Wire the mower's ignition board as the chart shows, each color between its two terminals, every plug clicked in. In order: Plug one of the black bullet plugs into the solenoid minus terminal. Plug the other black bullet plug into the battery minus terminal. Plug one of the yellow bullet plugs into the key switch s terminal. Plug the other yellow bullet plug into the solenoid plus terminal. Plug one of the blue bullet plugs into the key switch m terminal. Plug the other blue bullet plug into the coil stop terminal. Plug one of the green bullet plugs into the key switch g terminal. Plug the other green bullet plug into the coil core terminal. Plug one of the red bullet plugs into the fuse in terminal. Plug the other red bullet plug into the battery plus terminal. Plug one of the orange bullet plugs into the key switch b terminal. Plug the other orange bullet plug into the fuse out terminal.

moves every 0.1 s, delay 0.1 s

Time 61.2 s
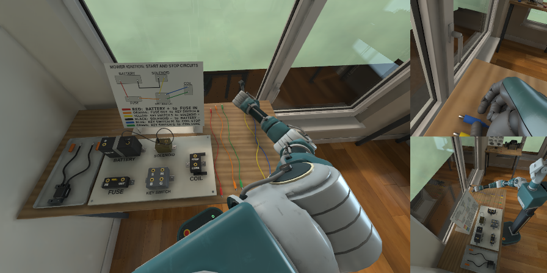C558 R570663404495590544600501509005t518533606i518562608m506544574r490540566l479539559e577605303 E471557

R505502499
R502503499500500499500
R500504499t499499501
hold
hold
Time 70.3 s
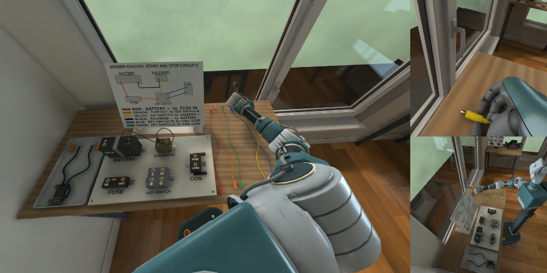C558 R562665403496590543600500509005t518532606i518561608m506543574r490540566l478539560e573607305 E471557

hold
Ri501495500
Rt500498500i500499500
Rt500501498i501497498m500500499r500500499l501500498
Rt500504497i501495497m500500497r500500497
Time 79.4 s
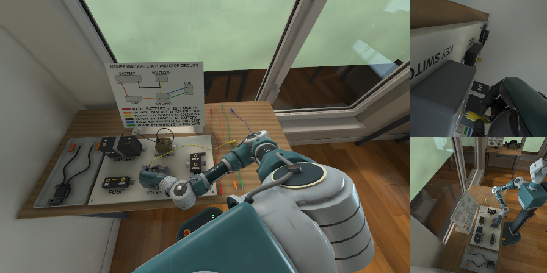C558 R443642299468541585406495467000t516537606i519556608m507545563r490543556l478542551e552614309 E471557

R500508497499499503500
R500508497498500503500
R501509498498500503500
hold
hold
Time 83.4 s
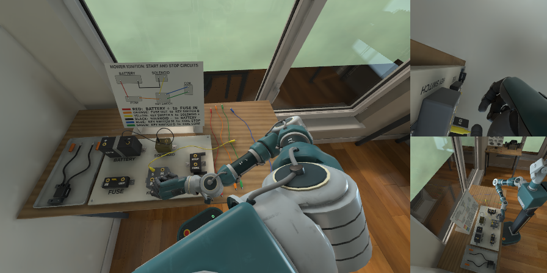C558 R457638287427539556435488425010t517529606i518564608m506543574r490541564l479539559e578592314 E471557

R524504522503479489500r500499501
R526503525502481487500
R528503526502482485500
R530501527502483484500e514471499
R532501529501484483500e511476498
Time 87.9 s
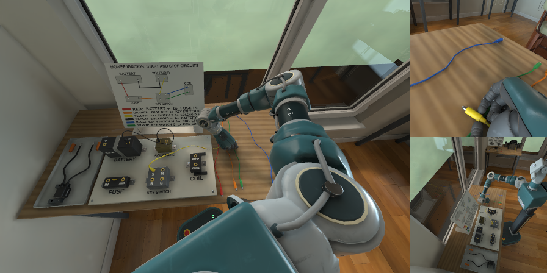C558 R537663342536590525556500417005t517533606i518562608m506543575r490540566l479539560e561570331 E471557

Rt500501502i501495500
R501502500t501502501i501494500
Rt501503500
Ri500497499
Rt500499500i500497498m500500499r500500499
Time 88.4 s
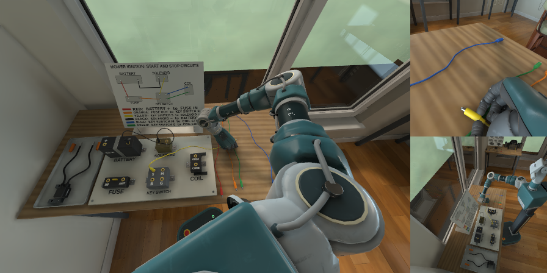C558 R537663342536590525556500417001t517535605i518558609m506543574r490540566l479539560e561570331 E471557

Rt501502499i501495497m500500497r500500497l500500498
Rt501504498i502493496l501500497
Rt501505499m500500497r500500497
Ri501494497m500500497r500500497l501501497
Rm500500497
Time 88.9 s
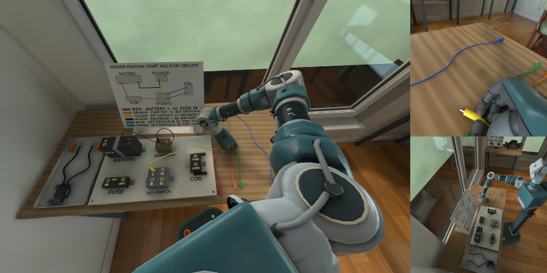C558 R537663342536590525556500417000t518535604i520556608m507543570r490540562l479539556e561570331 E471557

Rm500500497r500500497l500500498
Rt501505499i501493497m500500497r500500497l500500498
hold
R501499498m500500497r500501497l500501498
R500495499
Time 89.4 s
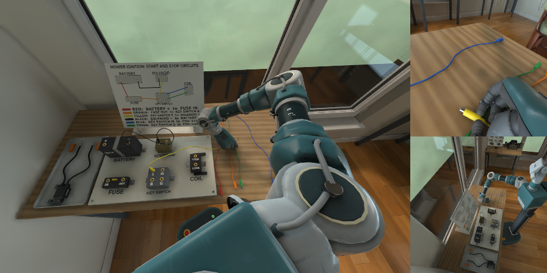C558 R537663342536590525556500417000t518535605i519556608m507543566r491541558l479540553e561570331 E471557

R499489499
R498481499t501506498i501493496m500501498r499501499l500501499
R499478499500502502500
R498483499499506507500
R496487498498510513500m500501499r500501499l500500499
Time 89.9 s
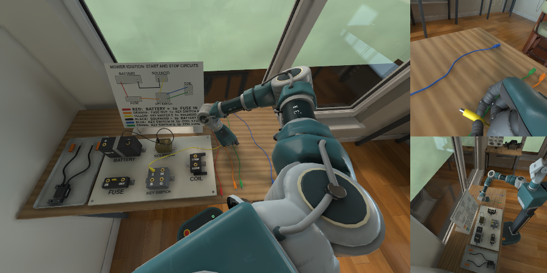C558 R536656342533592523553502415000t518535605i519556608m507544563r490542557l478542552e566565330 E471557

R493486497498513519500
R487483495499515524500
R477481492498514528500
R466479489498513530500
R457479487498511530500
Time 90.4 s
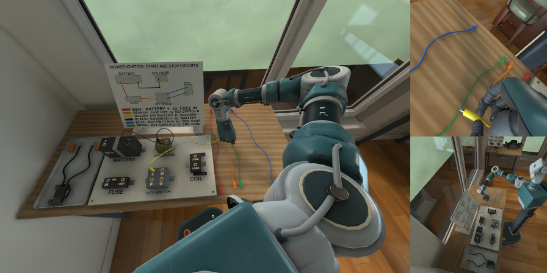C558 R525647339496599516527516405000t518535605i519556608m507545563r490543556l478541551e582561322 E471557

R451481485498510530500
R447482484498509529500
R446483483498509528500
R445483483498508527500e502503498
R445483484498508526500e500503500
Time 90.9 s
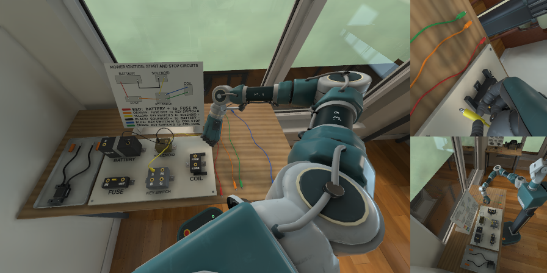C558 R497637332452586517500520402000t518535605i519556608m507545563r490543556l478541551e587562318 E471557

R444483485498509526500
R445484487498511526500
R446485490498512525500
R448487495499514524500
R451490502500516523500
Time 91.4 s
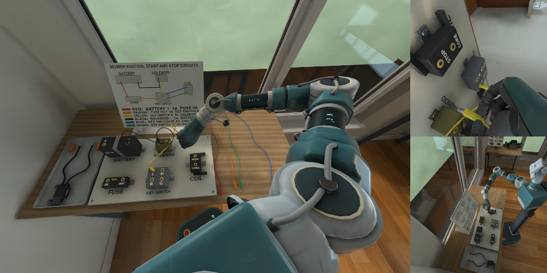C558 R468628328424559529473512405000t518535605i519556608m507545563r490543556l478541551e583568320 E471557

R458495507501517520500
R466501510501517516500
R474506509500516512500
R482508507499513508500
R489507504499509505500
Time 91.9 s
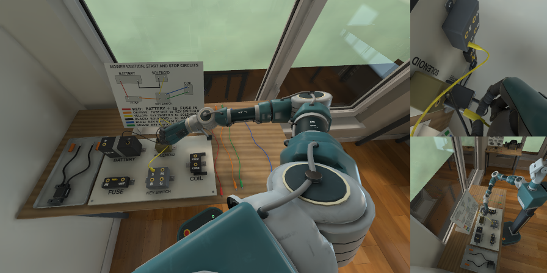C558 R452628334423539551445501416000t518535605i519556608m507545563r490543556l478541551e578580320 E471557

R495503501500505503500
hold
hold
R499500498
hold
hold
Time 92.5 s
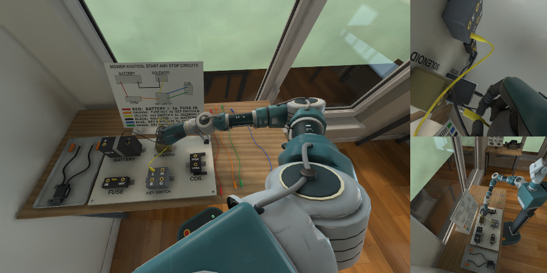C558 R451629335425537554442500419000t518535605i519556608m507545563r490543556l478541551e578583319 E471557

R498500498
hold
R498499498
hold
hold
hold
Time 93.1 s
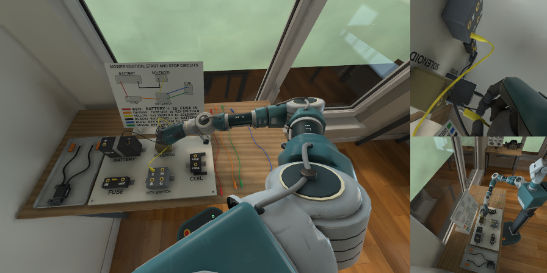C558 R451629335425537554442500419000t518535605i519556608m507545563r490543556l478541551e577582319 E471557

Rt501509496i501490494
Rt501510496i501489494
hold
hold
hold
Ri502489493
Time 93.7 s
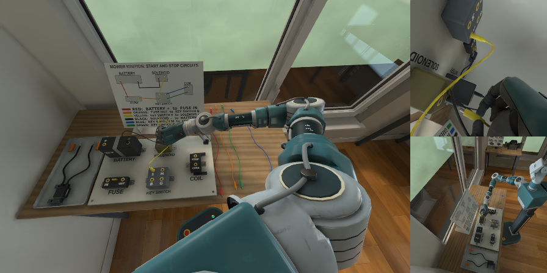C558 R451629335425537554442500419000t517536606i519555609m507545563r490543556l478541551e577582319 E471557

hold
R500499499
hold
Rt503508496i496494496
Rt503505498i495496498
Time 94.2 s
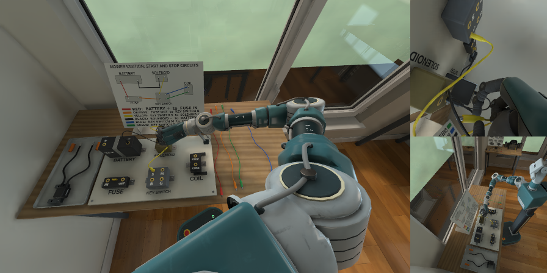C558 R451629335425537554442500419000t515536606i525553608m507545563r490543556l478541551e577582319 E471557

hold
hold
hold
hold
hold
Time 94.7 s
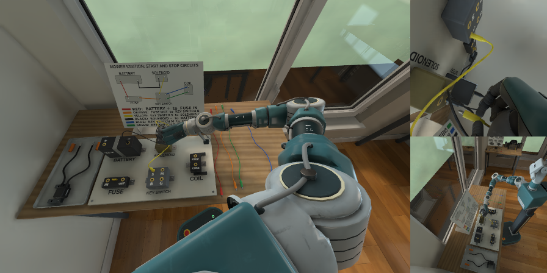C558 R451629335425537554442500419000t517535607i519555609m507545563r490543556l478541551e577582319 E471557

hold
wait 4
R498506496502500495500
R498511494503500490500
R497512494504500487500t501507497i501493496
R499513497503500489500t501508496
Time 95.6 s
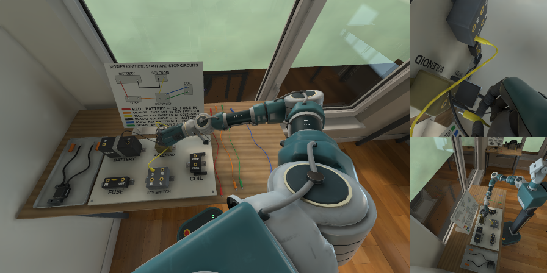C558 R450632334428542555442507419000t517535607i519555609m507545563r490543556l478541551e570571327 E471557

R501513499t502509496i502492495
R502513498i502491495
R502510499t502509496
R500506499t502507497i501492496
Rt502506497i500493496
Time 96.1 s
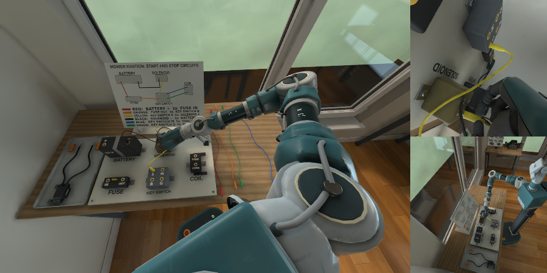C558 R451638334431546556443513419000t516535606i520555609m507545563r490543556l478541551e568569328 E471557

Rt502507497
Rt503508497i501491495
Rt503510495i502490494
hold
Rt503511495
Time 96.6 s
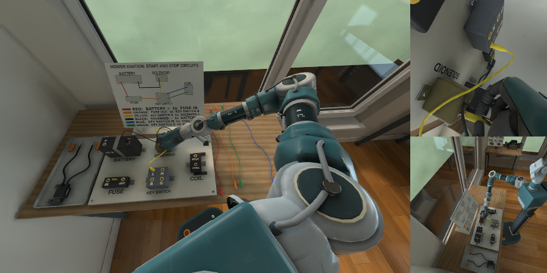C558 R451638334431546556443513419000t515535606i519555609m507545563r490543556l478541551e568570329 E471557

R500500498i502489493
R499498498
R499498498497500501500
R499498498493500503500t503511494
R501501499493500503500t503508496i499492495
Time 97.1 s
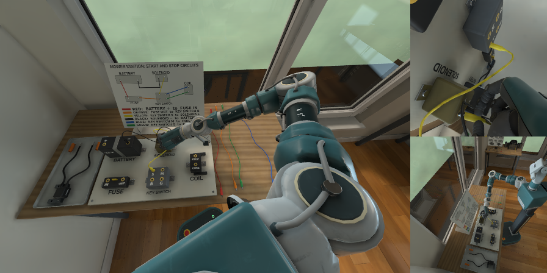C558 R451638334431547555443510419000t516535607i522555609m507545563r490543556l478541551e570572327 E471557

R501504499t502506497i498494496
R500505499
Rt503507497i500492496
Rt504509496i502491495
R500503498t504510495
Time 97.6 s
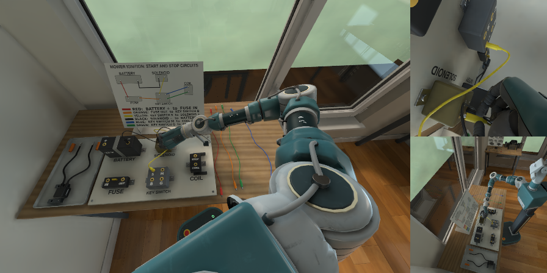C558 R451639334430548552443505418000t515535606i519555609m507545563r490543556l478541551e571576325 E471557

Rt504511495i502489494
R500501498t504512494i502489493
R500499499
R499498499
R496498497
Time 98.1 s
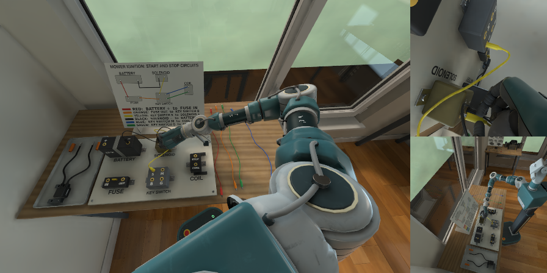C558 R451638334430549552443505418000t515535606i519554609m507545563r490543556l478541551e571576325 E471557

R495499496t503508496i502492495
R497501497t502506498i501494497
R499503498
R500504498t502506497i501494496
Rt503508496i502492495
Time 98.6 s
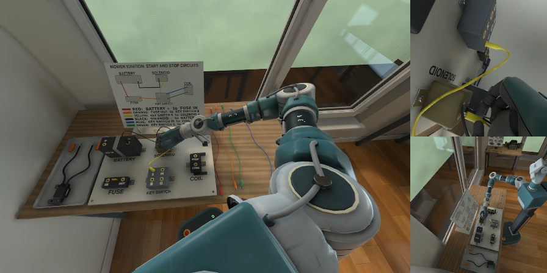C558 R450639334430548552442505418000t515535607i519555609m507545563r490543556l478541551e570576326 E471557

R500503499t503509496
Ri502490494
Rt503511495
Ri501489493
Rt503511494
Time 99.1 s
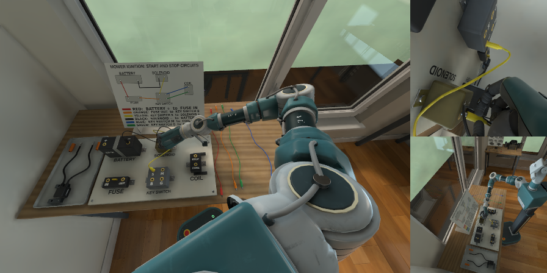C558 R449639334430548552443505418000t515536606i521555609m507545563r490543556l478541551e570576326 E471557

R501501499
R501500499
R501500499
R502501499
R502501499
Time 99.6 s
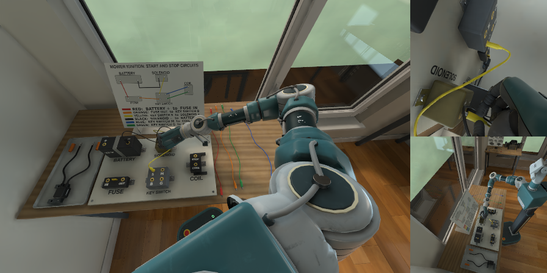C558 R450639334430548552443505418000t515536606i519555609m507545563r490543556l478541551e570576325 E471557

R502502499
hold
R501503499500500500500
hold
hold
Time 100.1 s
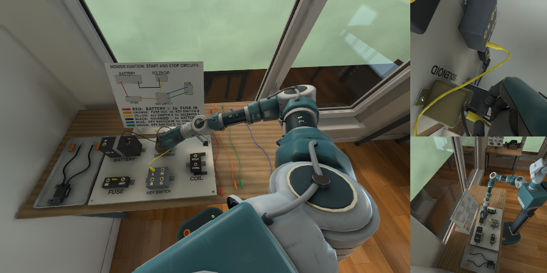C558 R450639334430548552443505418000t515536606i519555609m507545563r490543556l478541551e571577325 E471557

R501502498
R502501498
R503501497
R504501496
R504501496
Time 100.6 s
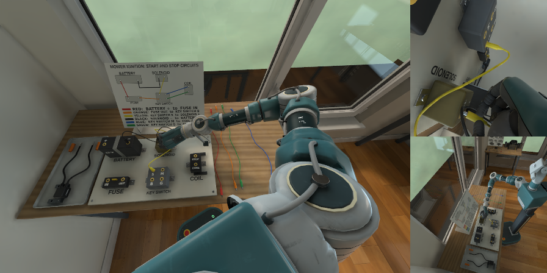C558 R451638334430548552443505418000t515536606i519555609m507545563r490543556l478541551e571577325 E471557

R504501496
hold
hold
R500499498
R499497498
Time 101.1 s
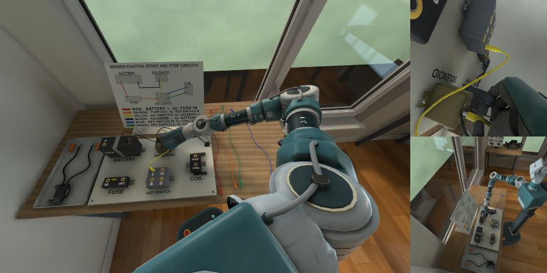C558 R452638333430548552443505418000t516536606i519555609m507545563r490543556l478541551e572576324 E471557

hold
Rt502508496i502491495
Rt501505498i501494497
hold
hold
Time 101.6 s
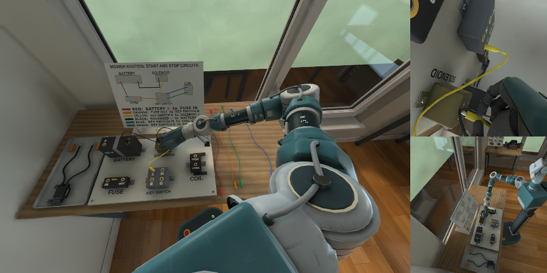C558 R452638333430548552443505418000t517535607i519555609m507545563r490543556l478541551e572576325 E471557

Ri501494496
R500498499
R500495498
R501491498
R503484496
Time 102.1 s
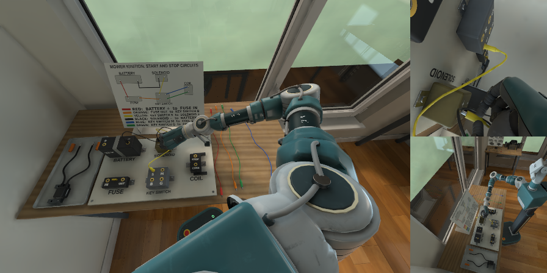C558 R452637333430548552443505418000t516535607i519555609m507545563r490543556l478541551e572574325 E471557

R507479494500499500500
R514480492499496498500
R521484490497493496500
R530486490496490494500t502506497
R539488489495489492500t502508496i502492495
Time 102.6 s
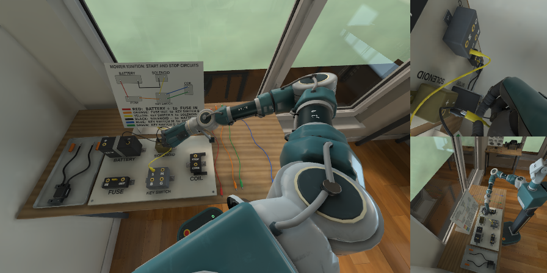C558 R459628330428552546448505414000t516535607i519555609m507545563r490543556l478541551e581564322 E471557

R549492488495489490500t502509496i502491495
R555496487495489488500t502510495i502491494
R559501487495489486500i501490494
R559506488495490484500t502512494i501489493
R557511489495490482500
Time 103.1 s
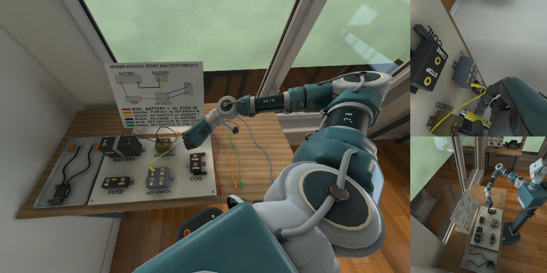C558 R487626323433569527467505406000t517535607i519555609m507545563r490543556l478541551e597557310 E471557

R555516490495490480500
R553521491496490478500
R550525492496490476500
R547528493496490474500
R543530493496489473500
